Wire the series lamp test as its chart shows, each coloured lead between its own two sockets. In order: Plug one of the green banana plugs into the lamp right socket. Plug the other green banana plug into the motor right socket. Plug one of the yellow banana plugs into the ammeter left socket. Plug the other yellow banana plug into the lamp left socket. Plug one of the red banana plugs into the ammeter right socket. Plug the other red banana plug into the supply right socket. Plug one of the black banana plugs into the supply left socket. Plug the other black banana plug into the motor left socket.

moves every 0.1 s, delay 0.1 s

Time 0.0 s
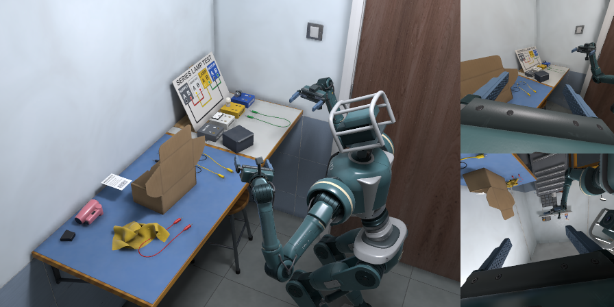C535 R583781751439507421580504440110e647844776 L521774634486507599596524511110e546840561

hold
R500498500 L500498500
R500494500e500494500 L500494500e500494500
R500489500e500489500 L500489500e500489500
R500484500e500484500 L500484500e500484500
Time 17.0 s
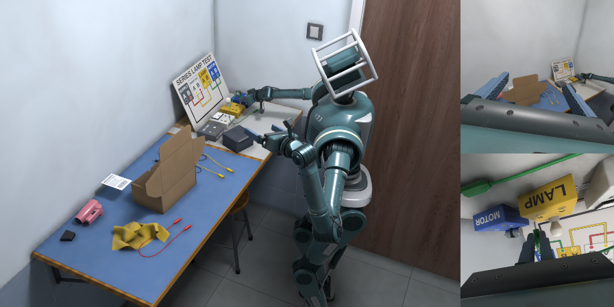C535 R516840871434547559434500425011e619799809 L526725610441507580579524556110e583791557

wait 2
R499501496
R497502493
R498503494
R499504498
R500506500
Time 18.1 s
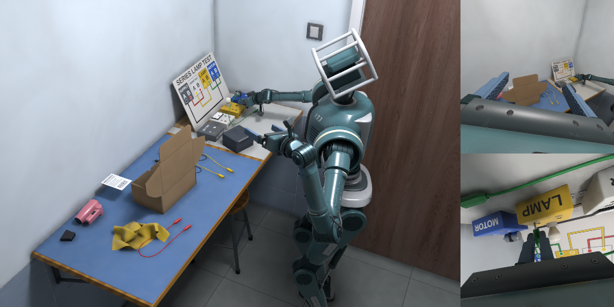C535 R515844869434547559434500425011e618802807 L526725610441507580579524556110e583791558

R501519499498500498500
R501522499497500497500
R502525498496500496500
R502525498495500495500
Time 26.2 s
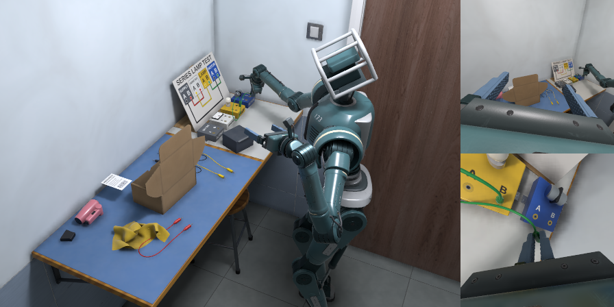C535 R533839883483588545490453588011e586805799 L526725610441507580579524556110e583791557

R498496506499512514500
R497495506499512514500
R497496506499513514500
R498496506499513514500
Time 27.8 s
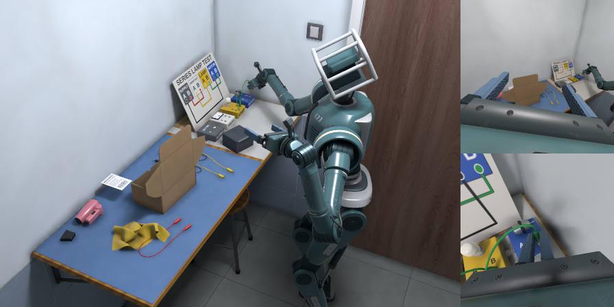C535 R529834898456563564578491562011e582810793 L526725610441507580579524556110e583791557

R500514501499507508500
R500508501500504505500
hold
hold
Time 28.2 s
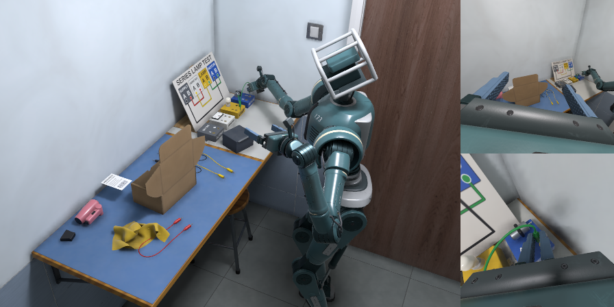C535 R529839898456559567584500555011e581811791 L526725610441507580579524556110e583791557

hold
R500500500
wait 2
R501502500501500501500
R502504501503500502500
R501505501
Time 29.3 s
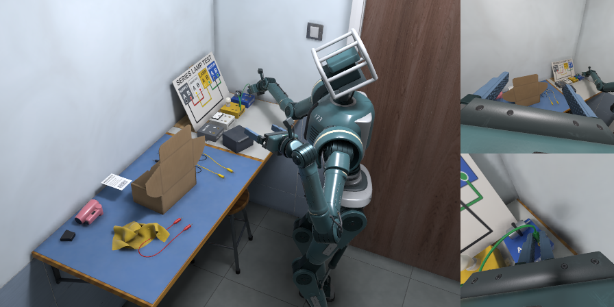C535 R530842898455557569584500555011e582813790 L526725610441507580579524556110e583791557

R500510499
R500514499499500500500
R500519499497500499500
R500522499496500497500
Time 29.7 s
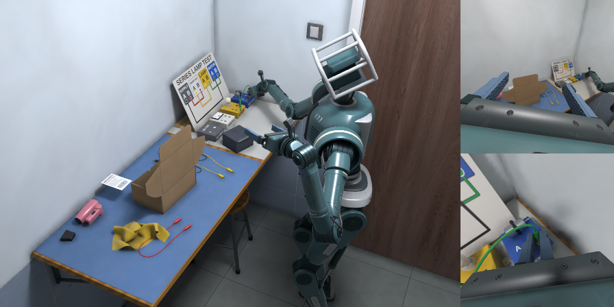C535 R530845898455556569584500555011e583813791 L526725610441507580579524556110e583791557

R500524498495500496500
R500524497
R500522497496499497500
R499508498498499499500
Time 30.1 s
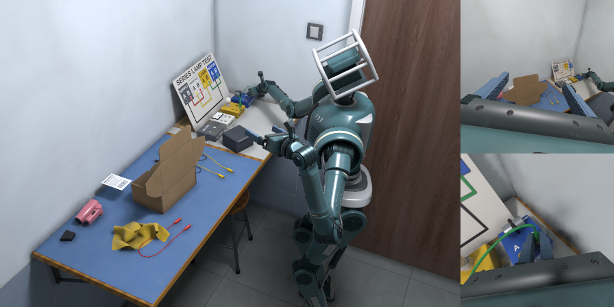C535 R530846898455556569584500554012e583812791 L527725610441507580579524556110e583791557

R499498499500500500500
R499496499500500500500
R499496500
hold
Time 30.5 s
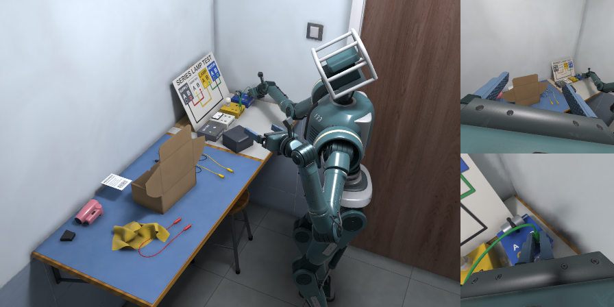C535 R530846898455557569584500555011e583813790 L526725611441508580579524556110e583791557

hold
R499496500500500500516
hold
hold
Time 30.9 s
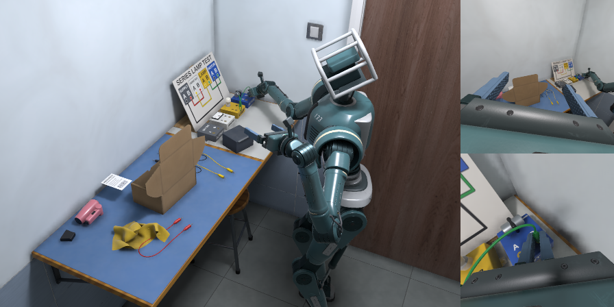C535 R530846898455557569584500554019e583813791 L526725610441507580579524556110e583791557

hold
R501500499
R503497496e498505494
R505493491500499500500e499509490
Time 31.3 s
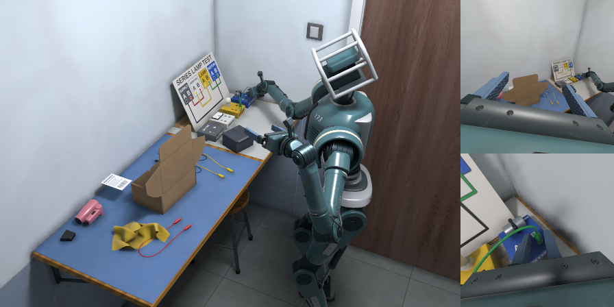C535 R530845898455557569584500555027e583814790 L526725610441507580579524556110e583791557

R508489485498497500500
R512485481496496500500
R511476482493494499500
R507467486491492498500
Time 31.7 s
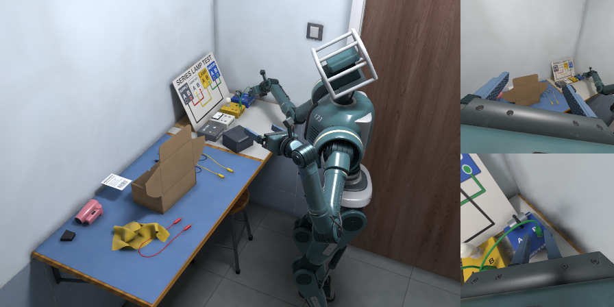C535 R534838890451561563580503559027e585818786 L526725610441507580579524556110e583791557

R498458489490491498500
R490453488489492498500
R483454479488492498500
R480461468488493497500
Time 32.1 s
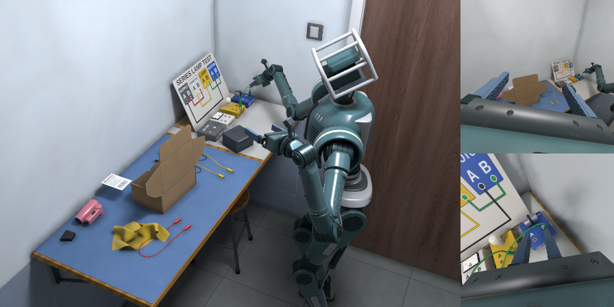C535 R532822886447569549574509567027e582810792 L526725610441507580579524556110e583791557

R479470459488494497500
R479476454487494497500
R478484450487495496500
R478490447487496495500e478496486
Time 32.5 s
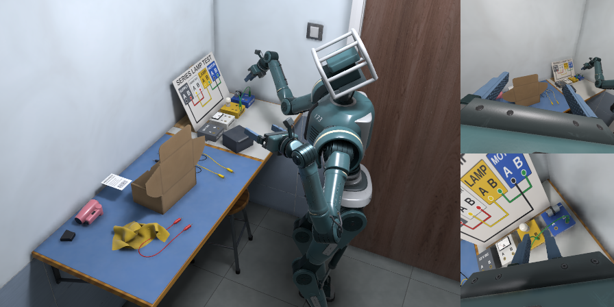C535 R524809868447579531568518571027e574806791 L526725610441507580579524556110e583791557

R479495445488497493500e478498483
R481498447489497493500e481499483
R486500460491498495500
R491502475494499496500
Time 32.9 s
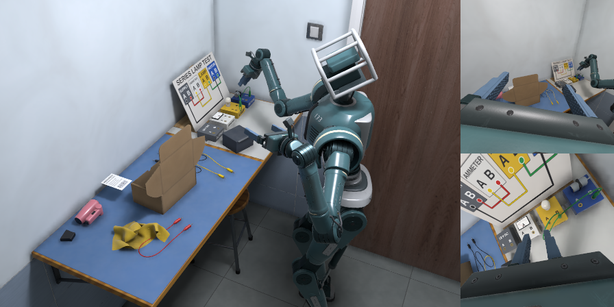C535 R516807846454587515567524570027e567806784 L526725610441507580579524556110e583791557

R494502482496499497500
R494502482496499497500
R493499484e507503505
R493501482497500498500e532505527
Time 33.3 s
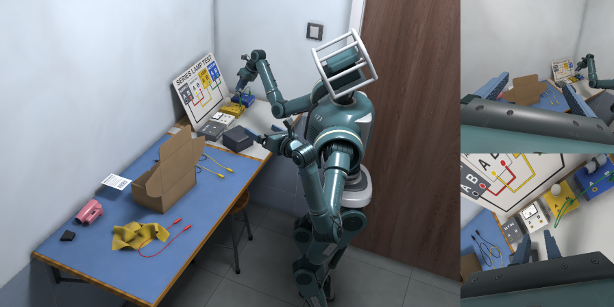C535 R513808837458590509567525569027e566806783 L526725610441507580579524556110e583791557

R492507468494499494500e536503531
R488511453491498491500e526496525
R485512445490498490500e514492518
R486513445490499489500e506490512
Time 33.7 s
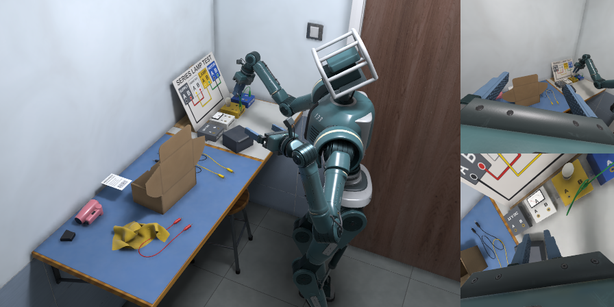C535 R508810822467594501569524568027e577806794 L526725610441507580579524556110e583791557

R487515446491499489500e498490506
R487515447492499489500e492492501
R487516446492498489500e487494496
R488517446492498489500e484496491
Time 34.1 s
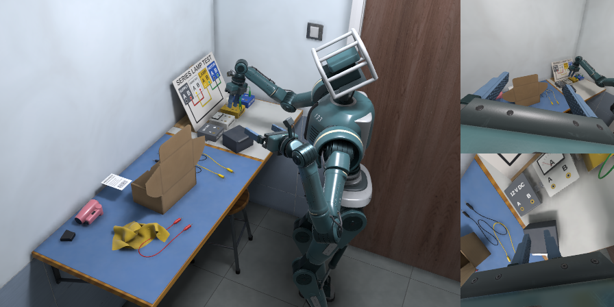C535 R503816799483598489572520567027e574802794 L526725610441507580579524556110e583791557

R489518447492498489500e482497487
R489519448493498489500e482495487
R490520448494498489500e482493489
R492521448494498490500e482492489
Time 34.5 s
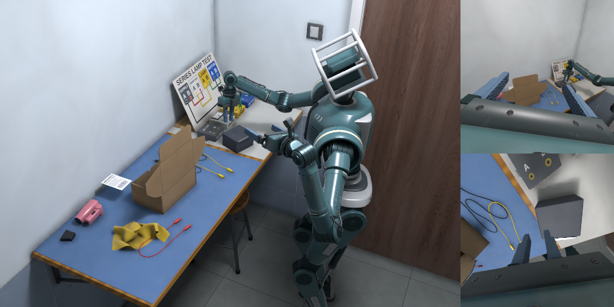C535 R498825774502597478573514567027e566800789 L526725610441507580579524556110e583791557

R493521449494498490500e482492487
R494521449494498489500e480490484
R495523450494497489500e479490482
R497524452495497490500e479494477
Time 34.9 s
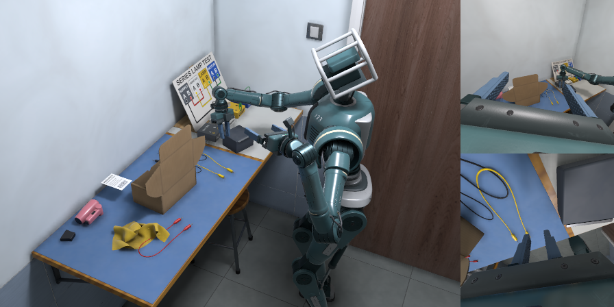C535 R495834755517594471573508568027e558796782 L526725610441507580579524556110e583791557

R499523457495497490500e482500472
R501521464495497490500
R504520476495497491500
R505518488496498492500
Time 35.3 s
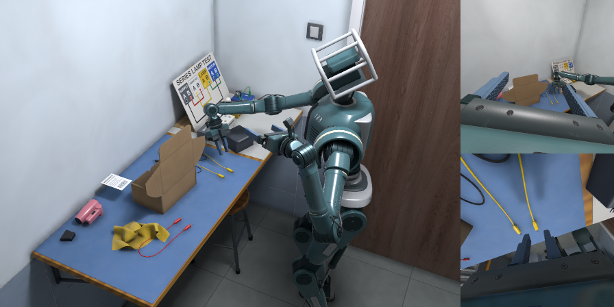C535 R495843737532588465570503571027e551796770 L526725610441507580579524556110e583791557

R505513495497499494500
R503508498498499497500
hold
R500501500
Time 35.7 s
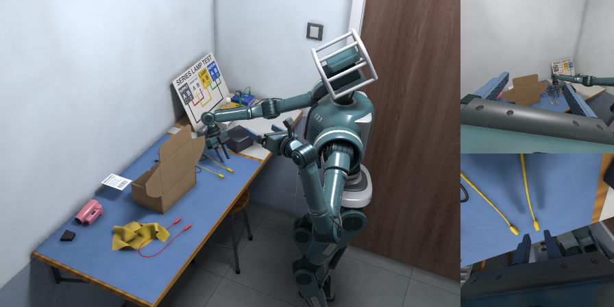C535 R497848735539584462569500573027e550797767 L526725610441507580579524556110e583791557

hold
hold
R502510496500500500495
R505520493
R507523491
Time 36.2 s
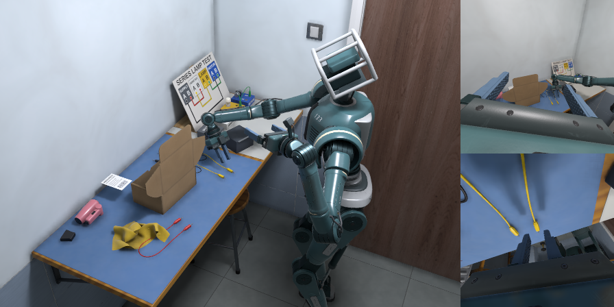C535 R497851734539584462569500573023e550799766 L526725610441507580579524556110e583791557

R507519492
R506513494
R504509496
R502505498
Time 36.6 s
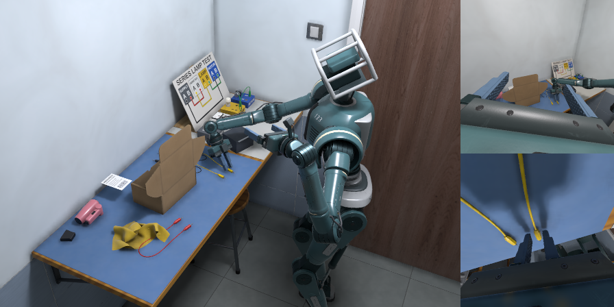C535 R500858731539584463569500573022e552802765 L526725610441507580579524556110e583791557

R502503499
hold
hold
hold
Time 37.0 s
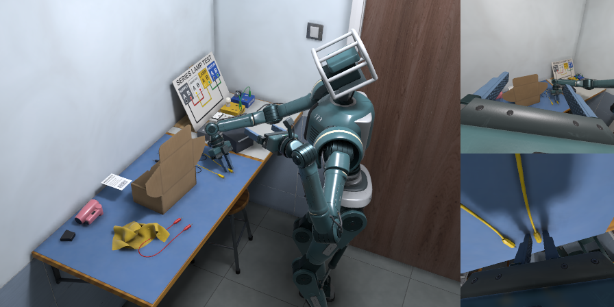C535 R501859731539584463569500573022e552803765 L526725610441507580579524556110e583791557

R499500500500500500477
hold
R500500500
hold
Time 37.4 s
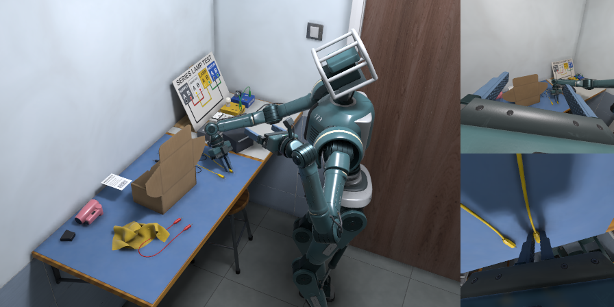C535 R500859731539584463569500573011e552802765 L526725610441507580579524556110e583791557

hold
hold
R500494500
R500487501501500501500
R500481504501500504500
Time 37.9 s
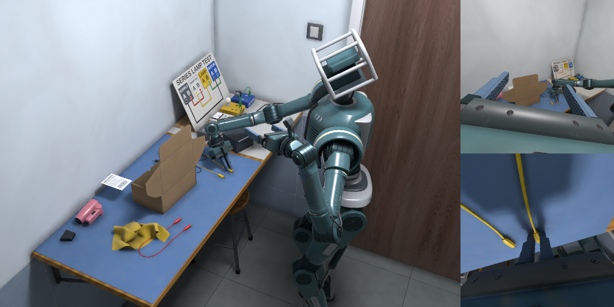C535 R501858731539584463569500573011e553802766 L526725610441507580579524556110e583791557

R500480509501500508500
R501484523502499512500
R500489537503499515500
R497490543503499517500e526495540
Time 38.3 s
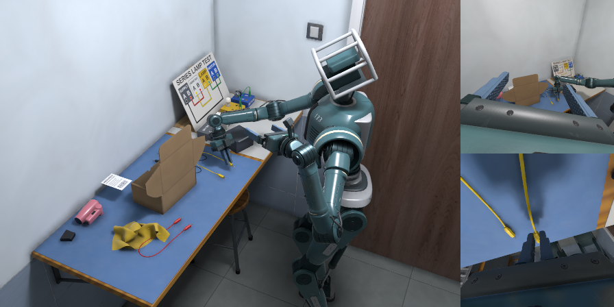C535 R501850738527590466568508573011e560803779 L526725610441507580579524556110e583791557

R492487543503498518500
R488484542503497519500
R485483541503497519500
R482483540503496518500
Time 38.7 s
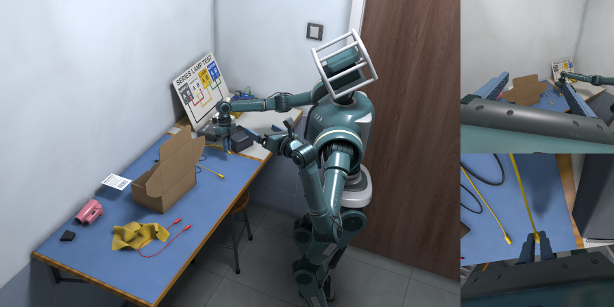C535 R497844756502595470561522576011e569799792 L526725610441507580579524556110e583791557

R480483540503496518500
R479483540503495518500
R479485539504494518500
R479487540505494518500
